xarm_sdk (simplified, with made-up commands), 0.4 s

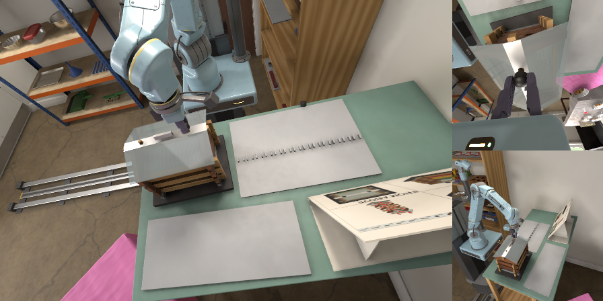R 498 -8 254, 0 -1 -100, 100 6 0, 21. Base. Camera 821 139 650, -51 -11 -86, 11 98 -19
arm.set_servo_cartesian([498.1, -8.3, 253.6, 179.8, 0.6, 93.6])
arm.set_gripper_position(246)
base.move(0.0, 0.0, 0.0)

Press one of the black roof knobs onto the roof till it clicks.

arm.set_servo_cartesian([497.4, -8.7, 238.5, 179.8, 0.6, 93.6])
arm.set_gripper_position(5)
base.move(0.0, 0.1, 0.0)
